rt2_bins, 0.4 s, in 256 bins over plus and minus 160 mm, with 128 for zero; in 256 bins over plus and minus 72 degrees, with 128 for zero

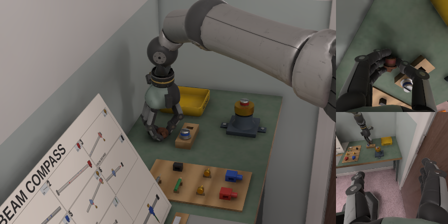R 464 -297 296, 65 58 -50, 68 -74 2, 126, tips 0 -75 145, 23 74 147, 0 74 147, -23 74 147. L 719 267 20, 7 0 -100, -10 -100 0, 19, tips 0 16 144, 23 -11 144, 0 -21 147, -23 -14 146. Base. Camera -457 796 778, 80 -37 -48, -43 -90 -2

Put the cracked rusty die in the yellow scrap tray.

0 128 128 128 128 128 128 0 128 128 128 128 128 128 128 128 128 128 128 128 128 128 130 128 128 128 247 128 130 129 128 127 128 128 129 128 128 126 128 128 128 128
